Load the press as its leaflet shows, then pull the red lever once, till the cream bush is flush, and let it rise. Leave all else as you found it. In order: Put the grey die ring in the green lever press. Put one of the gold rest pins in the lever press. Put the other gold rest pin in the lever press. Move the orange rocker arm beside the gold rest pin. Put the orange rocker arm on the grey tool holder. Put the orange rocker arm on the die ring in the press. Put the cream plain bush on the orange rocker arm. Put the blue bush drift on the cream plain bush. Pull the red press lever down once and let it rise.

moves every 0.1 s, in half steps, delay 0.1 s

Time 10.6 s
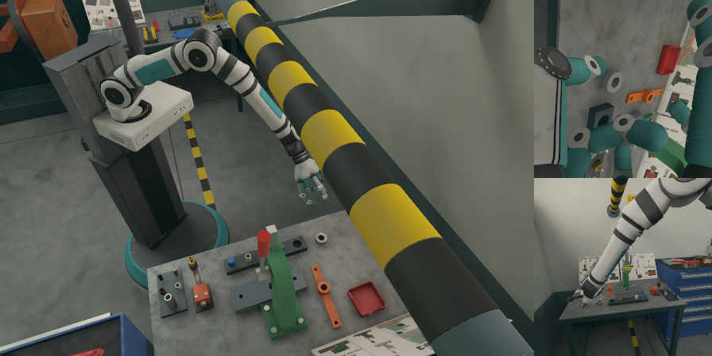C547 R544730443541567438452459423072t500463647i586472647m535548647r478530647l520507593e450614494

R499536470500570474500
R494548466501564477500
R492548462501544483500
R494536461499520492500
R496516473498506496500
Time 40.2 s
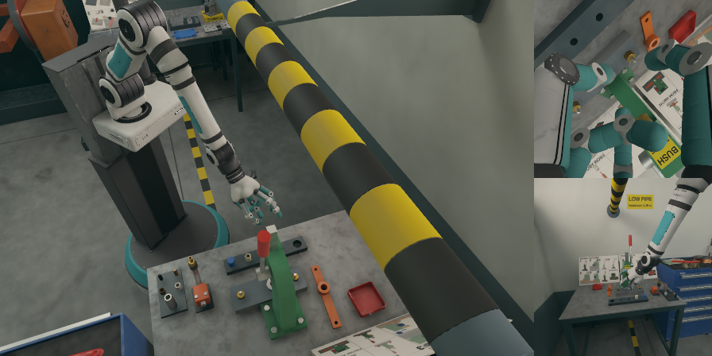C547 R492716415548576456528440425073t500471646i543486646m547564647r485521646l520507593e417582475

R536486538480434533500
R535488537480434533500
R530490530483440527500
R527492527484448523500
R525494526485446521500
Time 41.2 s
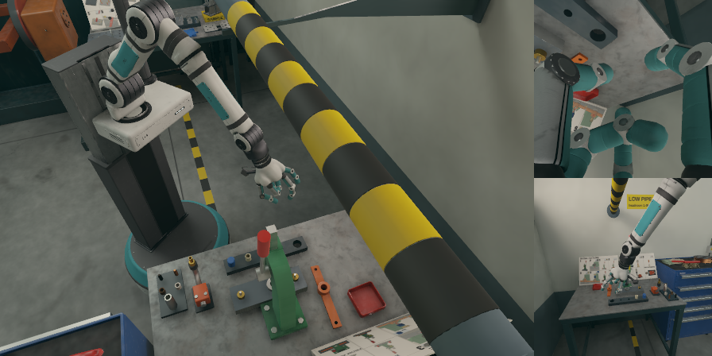C547 R508713432541589480590464524073t500471646i543486646m547564647r485521646l520507593e422584479

R529498509481430523500
R527502505482428522500
R527504499484428523500
R529508493485428521500
R530514489486428523500
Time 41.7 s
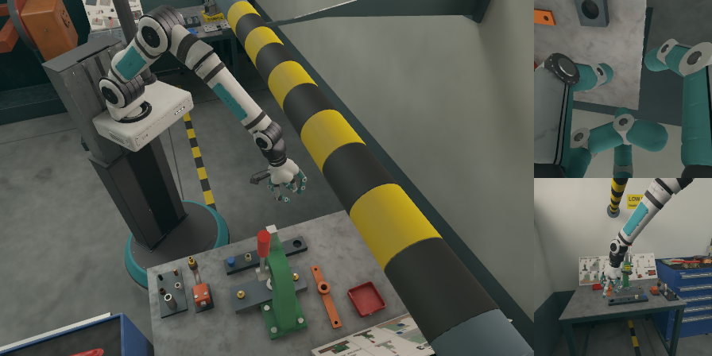C547 R517714435529595489553494585073t500471646i542486646m547564647r485521646l520507593e428590478

R529522480486428523500
R531536466488428521500
R531556450491430521500
R527572439493438518500
R518582434495454512500
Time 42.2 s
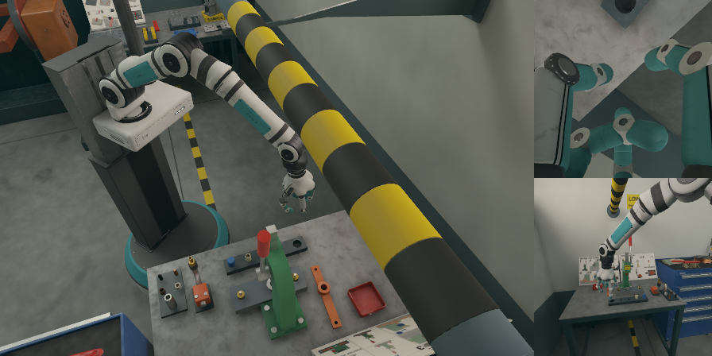C547 R526723428514599492487510599073t500471646i542486646m547564647r485521646l520507593e440608472

R509580440496472505500
R500564453497486500500
R497540469
R497514485498500499500
hold
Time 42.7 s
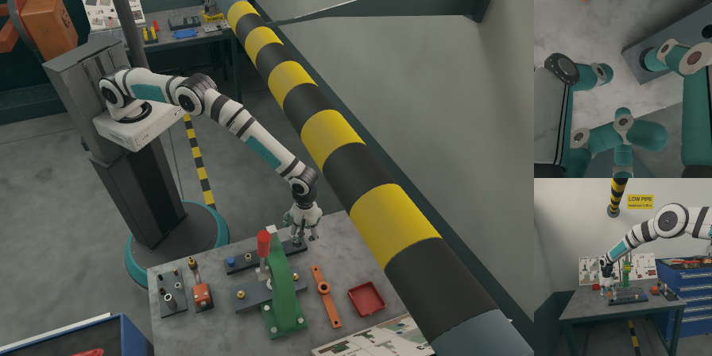C547 R529742414510599493462510592073t500471646i543486646m547564647r485521646l520507593e445632464

R497498500
hold
R497498500
hold
B504500500
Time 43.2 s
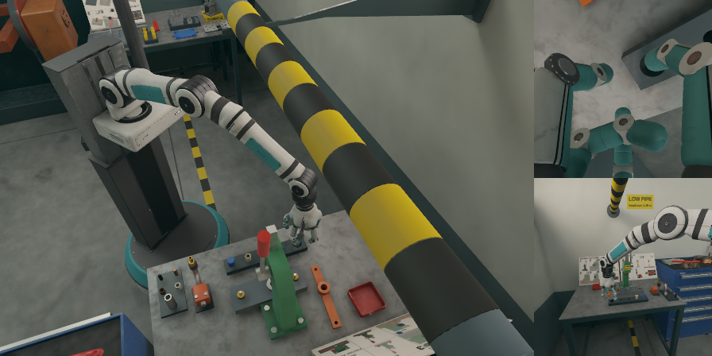C547 R529742413510599493462511592073t500471646i543486646m547564647r485521646l520507593e445633464

B512500500
B522499500
B531498500
B537498500
B540499500
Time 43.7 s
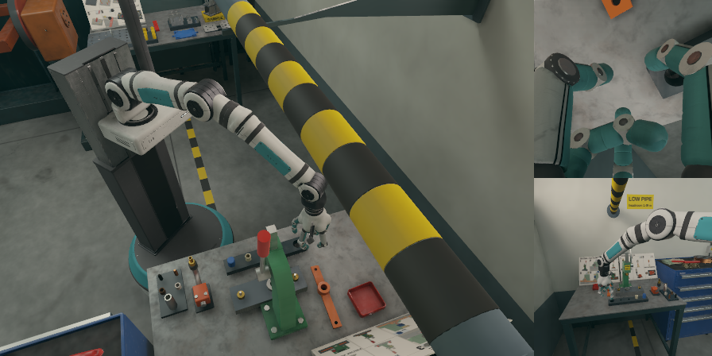C547 R538742407510599493462511592073t500471646i543486646m547564647r485521646l520507593e452633459

B540499500
B537499500
B531499500
B523499500
B514499500
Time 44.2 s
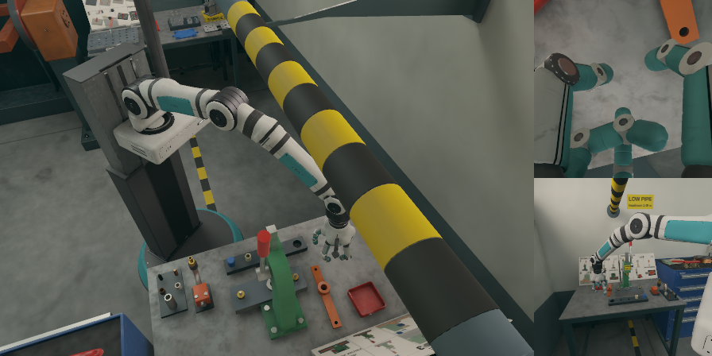C547 R554742396510599493462511592073t500471646i543486646m547564647r485521646l520507593e469632448

hold
hold
hold
hold
hold
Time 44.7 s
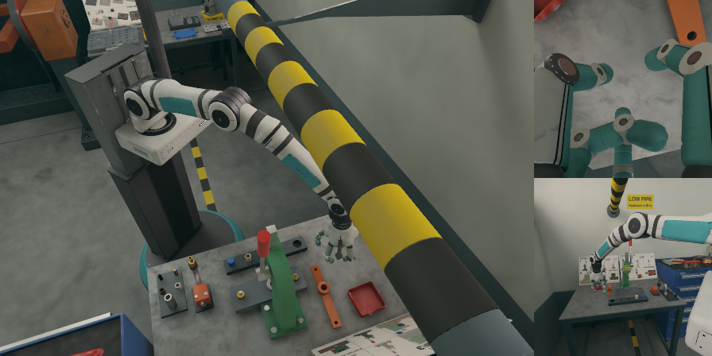C547 R556742395510599492462511592073t500471646i543486646m547564647r485521646l520507593e471632446

R486498483500504500500
R471496466500506500500
R455498444500510500500
R445500428500514500500
R443500424500514500500
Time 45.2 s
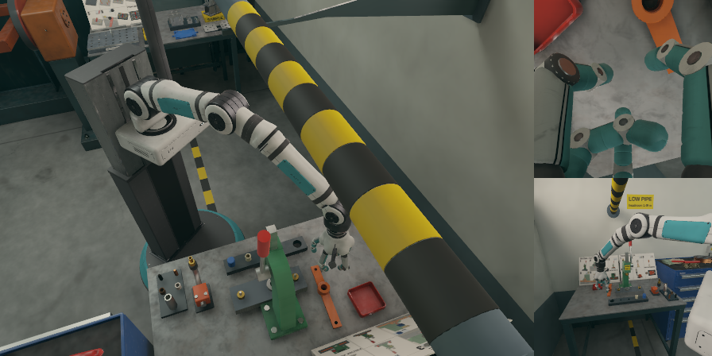C547 R551742388509599492466511594073t500471646i543486646m547564647r485521646l520507593e469632442

R447500430500514500500
R458498447500510500500
R473498467500506500500
R486498486
hold
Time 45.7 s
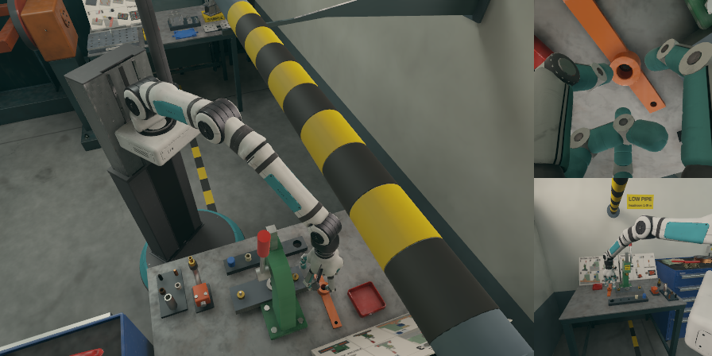C547 R539742371508599492477510597073t500471646i543486646m547564647r485521646l520507593e464633434

hold
hold
Rt500489500i495501500m476468500r492511500l473491540
Rt500488500i496501500m477469500r491512500l443481553
Ri497501500m481474499
Rl461487520
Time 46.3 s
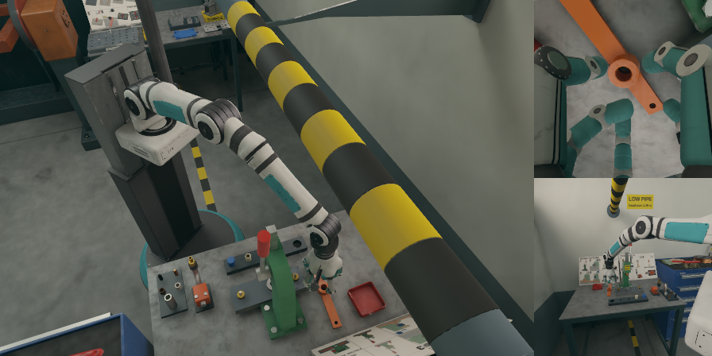C547 R539742371508599491477510597066t500461646i539487646m528539648r478530646l489497636e464633434

Rl482494505
hold
Rl497499501
hold
hold
R498514499
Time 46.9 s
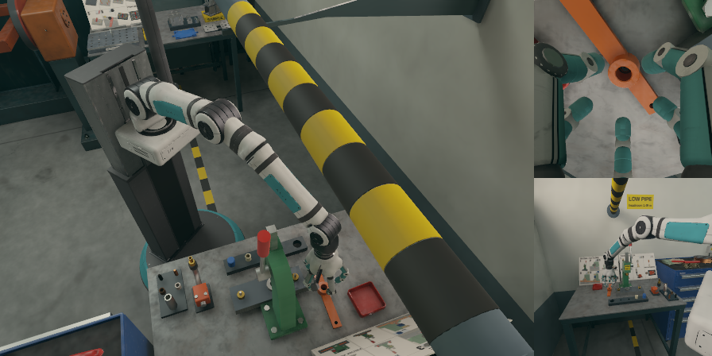C547 R539742371508599491477510597065t500459646i539487646m524533647r476533646l461487647e464633434

R501532498
R504546498500502500500
R504546498
R501540498
R501528498
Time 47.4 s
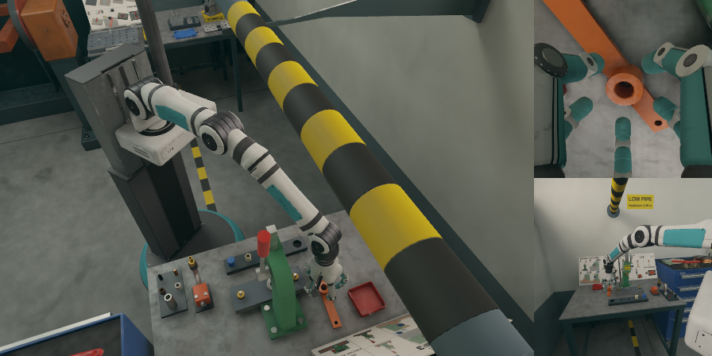C547 R540753370508599492477510597065t500459646i539487646m524533647r476533646l461487647e465642434

R500514500
hold
hold
hold
R496498502
R496498502498498499500
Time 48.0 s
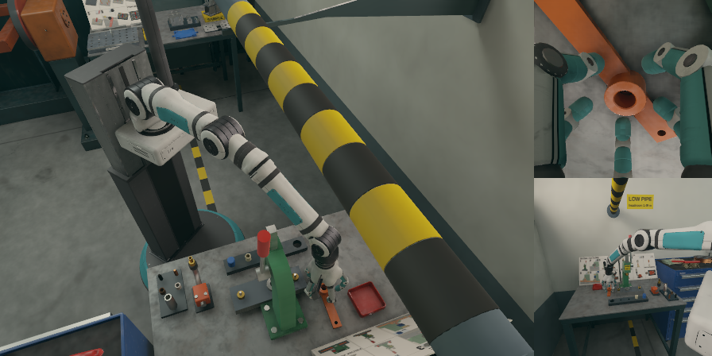C547 R540756370508599491477510597065t500459646i539487646m524533647r476533646l461487647e465647433

hold
hold
R497498500
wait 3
Rt500503500i497501500m498497500r502497500l504501500
Rt500505500i496501500m497495500r503496500l505502500
Ri496501500m497495500l505502500
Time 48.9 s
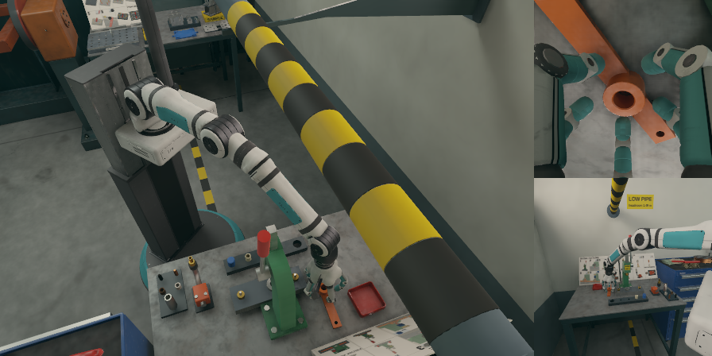C547 R540756370509599491477511597062t500461646i538488646m523532647r477532646l463488647e465646433

Rt500504500i496501500m497495500r503496500l505502500
Rt500504500i496501500m496496500r503496500l505501500
Rt500504500i496502500m496496500r503496500l505501500
Rt500504500i496502500m496495500r503496500l505501500
Rt500504500i496502500m496495499r503496500l505502500
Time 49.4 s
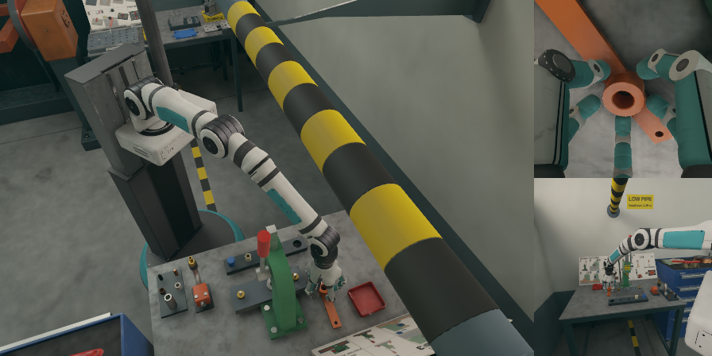C547 R540756370509599491477511597048t500468646i532490646m519526647r481526646l470490647e465646433

Rt500504500i496501500m499499499r501499500l505502500
Rt500504500i495501500r500501500l505502500
Rt500504500i495501500l505502499
Rt500504500i495501500l506502500
Rt500504500i495502500l501500500
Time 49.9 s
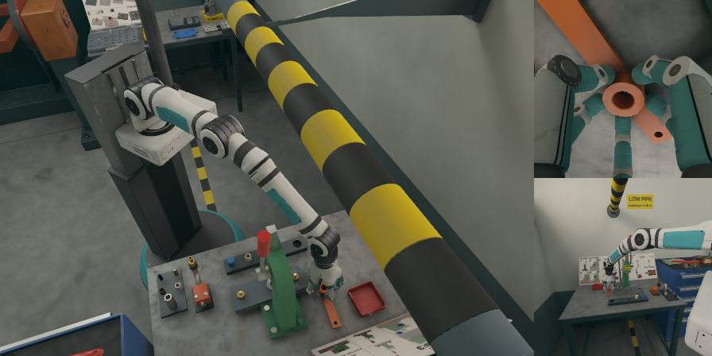C547 R540756370509599491477511597043t500473646i526491647m519524647r482525647l475492647e465646433

Rt500503499i495502498m495496498r504495498l506502497
Rt500511494i483505491m488485492r511484492l518506490
Rt500519489i473508483m482476484r518476484l529509481
Rt500521488i470508480m479476481r520477482l532509478
Rt500519489r519481485l532508479
Rm478479482
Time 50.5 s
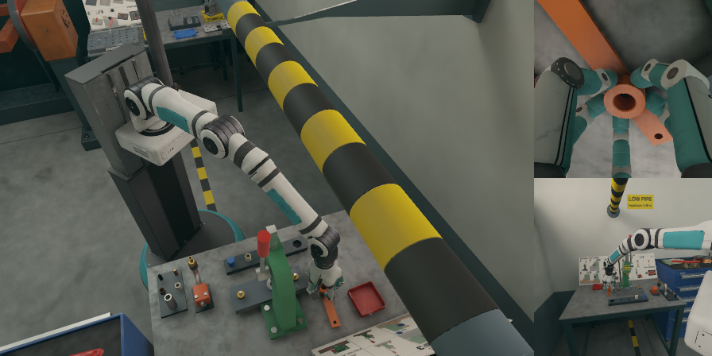C547 R540756370509599491477511597034t500478645i523494646m519520645r483519645l478494646e465646433

Rr519482485
Ri470506480
hold
Rm477479482r520482485l531507479
hold
Ri469505480m477480482r521483485
hold
hold
R496494502m476480482r521483486l531506480
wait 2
Ri469504480m475481482r522484486
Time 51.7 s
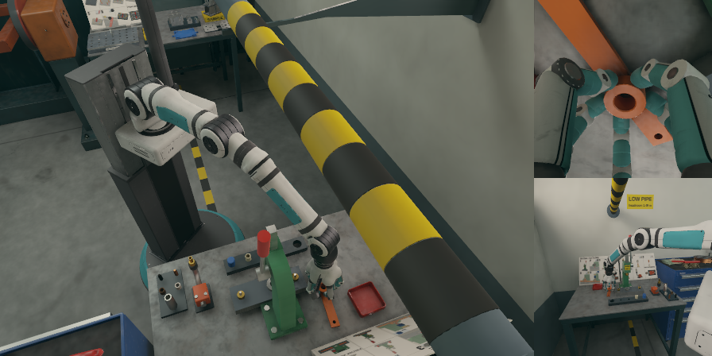C547 R540756370508599491477511597034t500478645i523494646m519520646r483520645l478494646e465645433

hold
R498492499
R498480499i468503480r523485486l532505480
R499466502
R501444506
R505432512500498500500m474481481l532505479
R521440528500494500500
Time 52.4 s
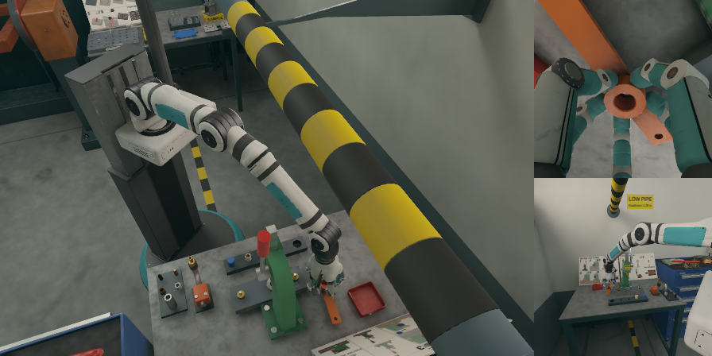C547 R540750370509599491477511597034t500478645i523493646m519520646r484520645l478493646e465640434

R534464547500492500500
R533484545500492500500i468502479m473482481r524486486l532504479
R523490532500494500500
R509494518500496500500
hold
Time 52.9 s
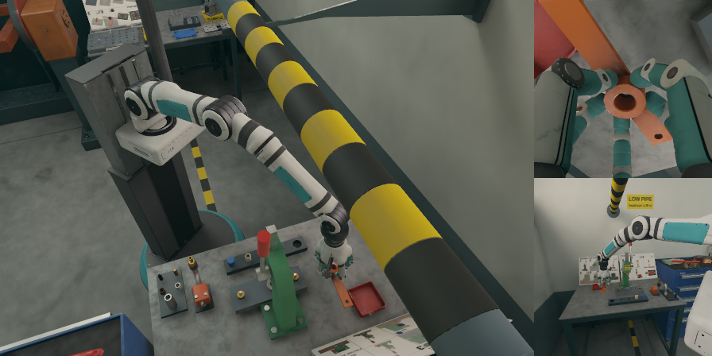C547 R548742380509599491470511595034t500478645i523493646m519520646r484520645l479493646e467634439

hold
hold
Ri467501479m472483481r524487486
R497496500
R497498500
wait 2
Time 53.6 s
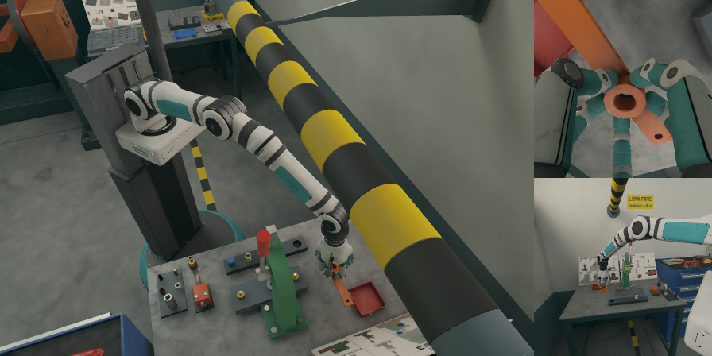C547 R548742380509599492470511595034t500478645i523493646m519520646r484520645l479493646e468634439

Rm471483481r525488486l532503479
hold
B496501500
Ri467500479m470484481 B484505500
R494492501 B469510500
B460512500
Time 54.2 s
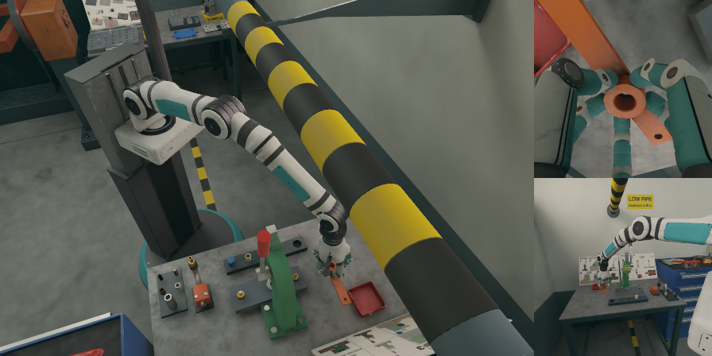C547 R545743383509599492470510595034t500478645i523493646m519520646r484520645l479493646e466634441

B461512500
Rt501518490i466500478r526489487 B471509500
B487504500
hold
Rt501518490m469485480l533502479
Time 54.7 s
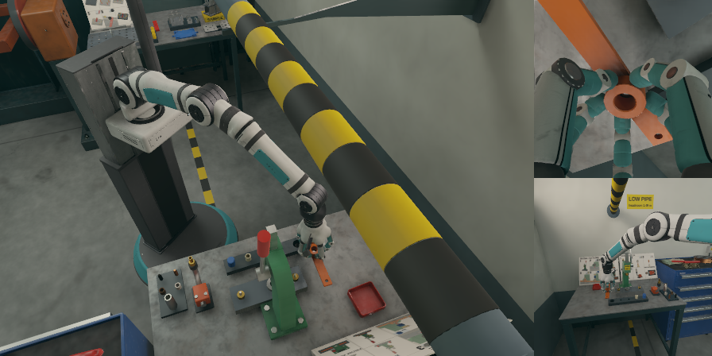C547 R535742396509599491470511595034t500479645i520488645m519521646r484521645l480493645e455635454

Rt501515491i479512485m469481479r526486485l529503481
Ri488517491m473473478r520486487l516507489
R493494505t500511494i485516490m495474487r503487493l513508491
Rt500510495r495496503l514505491
R498498499t500490507i512503508m513504508r482515518l488495509
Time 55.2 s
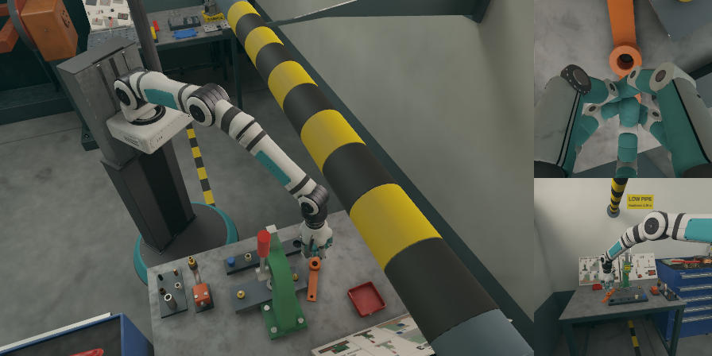C547 R535742395509599491470511595002t500490640i509491639m501512638r505500628l494500638e455633454

Rt500493506i508502507m510505509r484516520l491495509
Rt500496505i505502505m506504507r486515518l494496507
Ri499501502m500498502r495505507l501499502
Rt500504500i496501500m497496500r501499501l504501500
Rt500505500i495501500m497496500r503496500l505501500
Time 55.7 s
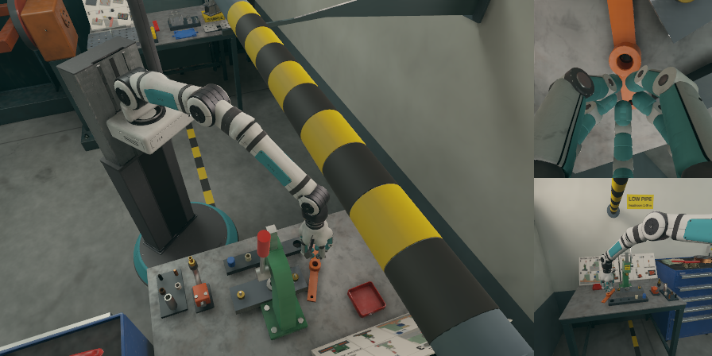C547 R535741395509599491470511595015t500485647i516495647m510514647r491513647l487496647e455634454

Rt500505500i495501500m497495500r503496500l505502500
Rt500505500i495502500m497495500r503496500l505502500
Rt500506500i495502500m496495500r503495500l507502502
Rt500506499i494502499m495494500r504494500l508502501
Rt500506499i492502501m495493501r505492501
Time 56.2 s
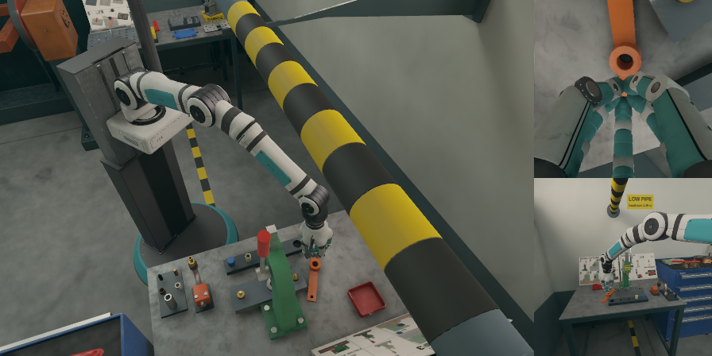C547 R535741395509599491470511595007t500490648i512496648m507510648r493510648l490497649e455634454

Rt500509495i487504497m492489496r508488496l514504494
Rt500519489i477507484m485479482r514479482l528509484
Rt500524485i471509476m480473476r519473475l534510478
Rt500528481i466511469m477469470r522469468l540513470
R497498500500504500500t500526482i469510474m478471471r520471473l538512471
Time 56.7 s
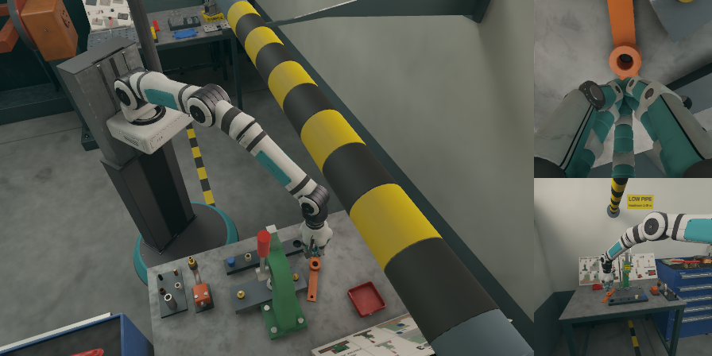C547 R535741395509599491470511595001t500492648i509497649m505507650r495508650l493499651e455634454

R497500497501514498500t500508492i487504489m491488488r510484484l520506486
R495502496505526497500t500484498i512496496m507510496r493507495l493496496
R495506493508540496500t500468499i526492499m516523498r480525499l469489496
R495508491509550495500i527492500r482523499l469490497
R494510492509554495500t500480501i522493502m514520501r486519501
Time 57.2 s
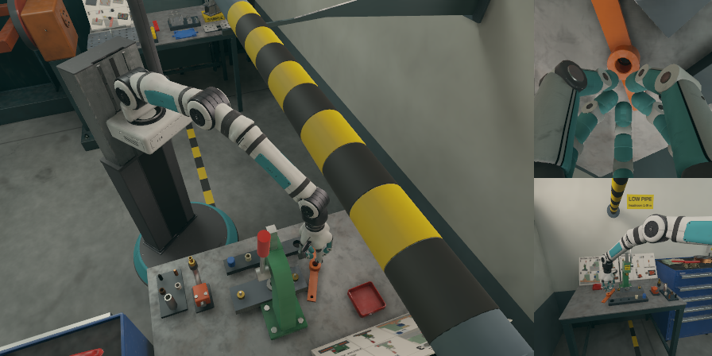C547 R535742394509599493489508599020t500479646i517494645m510513646r490514646l488496647e455636453

R494508492509556495500i511496500r494508499
R494508492509554495500t500497500l495498500
R494506492509548495500
R495504493507534495500
R495500496504520498500
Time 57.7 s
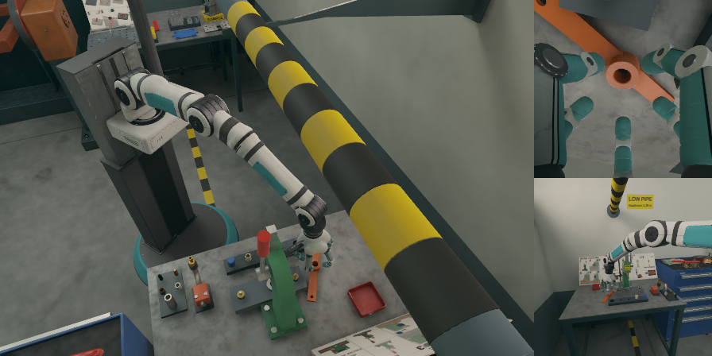C547 R534745392512599497542498591065t500459647i539487647m524533647r476533647l462488647e454640451

hold
R497498500500502500500
hold
hold
R499512502
R502524501
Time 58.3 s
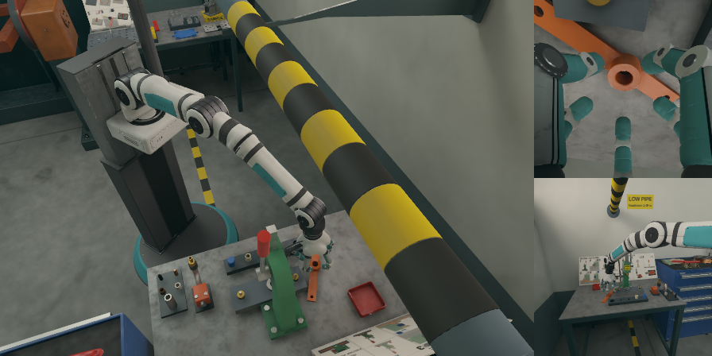C547 R534746391512599497547497588065t500459647i539487647m524533647r476533647l461487647e453641450

R503534500
R501534498
R500530500
R500520500
R499510502
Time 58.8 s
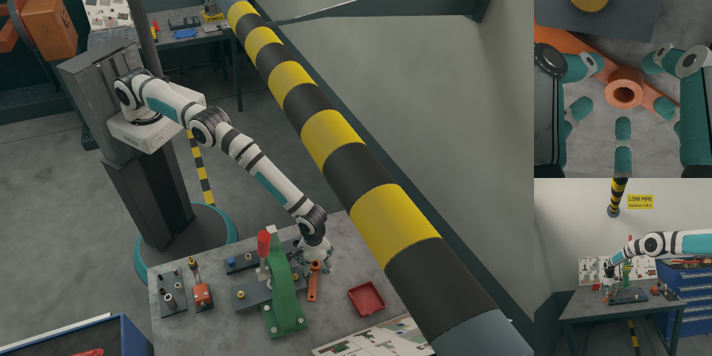C547 R535754391511599498547497588065t500459647i539487646m524533647r476533647l461487647e454651450

hold
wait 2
Rt500502500i499501500m499499500r501498500l502501500
Rt500505500i495502500m497496500r503496500l505502500
Rt500505500r503496500
Rt500505500i495501500m497496500r503496500l505502500
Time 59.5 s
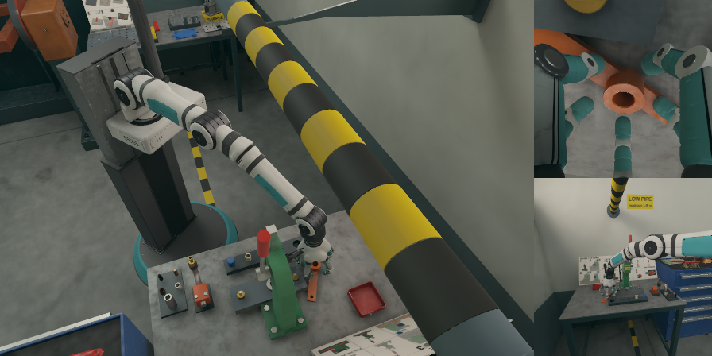C547 R535756391512599498547497588062t500461647i538488647m523532647r477531647l463488647e454653450

Rt500505500i495501500m497496500r503496500l505502500
Rt500505500i495501500m497496500r503496500l505501500
Rt500505500i495502500r503496500l505501500
R497498500t500505500i495502500m497496500r503496500l505501500
Rt500505500i495502500r503496500l505502500
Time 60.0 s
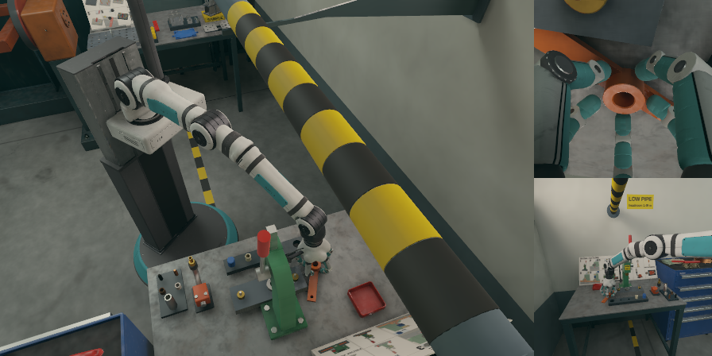C547 R535756391512599498547497588047t500469647i530490647m519526646r482526647l470490647e454653450

Rt500505500i495502500m497496500r503496500l505502500
Rt500505500i495502500m497496500r503496500l505502500
Rt500505500i500500499r503495500l506502500
Rt500501500i498501499m500499500r501498499l502501499
Rt500509495i485505493m492489494r508488493l513504493
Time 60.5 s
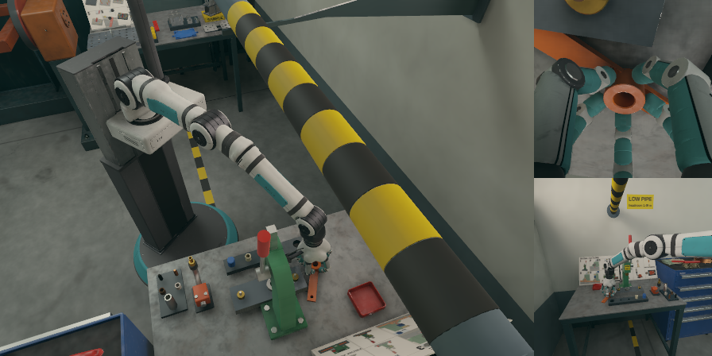C547 R535756391512599497547497588036t500475647i527492647m516522647r485521648l476492648e454653450

Rt500517490i474508486m485480486r515479485l523507485
Rm486481487l523507486
Ri477508487m487482488l522507487
Rt500515492r514481487
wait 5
R499496502
hold
hold
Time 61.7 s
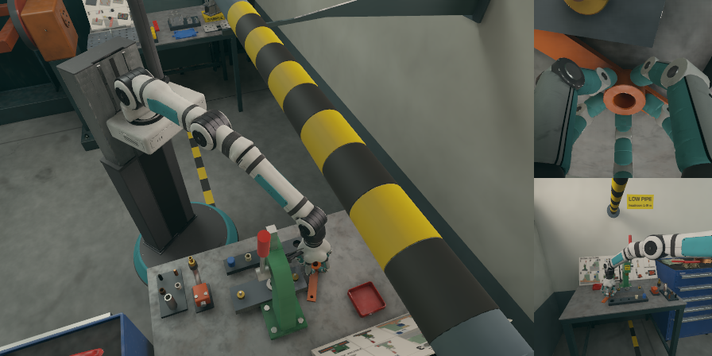C547 R535756391511599498547497588033t500477646i524492646m515521646r486520646l478493646e454653450

Ri478509488r513480487l521508488
hold
R499492502
R499478502
R497460500t500516491i476509486m487480487r515479485l522509486
R497436500t500518490i474510484m486477485r516477483l525510484
